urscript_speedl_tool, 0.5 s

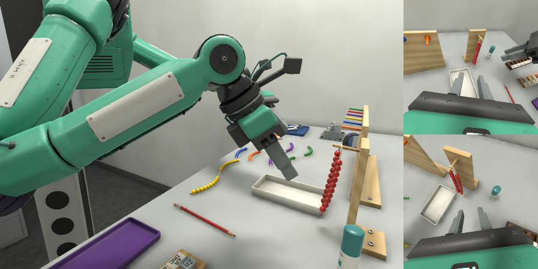R 141 160 365, 56 83 1, 1 0 -100, 34. L 186 137 550, 41 56 -72, -87 0 -49, 34. Camera 313, 0 27 96, 100 1 0

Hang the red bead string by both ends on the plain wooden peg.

speedl(in_tool([0.019, -0.014, -0.150, 0.00, -0.10, 0.00]), a=5) # right
rq_move(177) # right
speedl(in_tool([0.054, 0.000, -0.082, 0.00, -0.34, -0.02]), a=5) # left
rq_move(177) # left
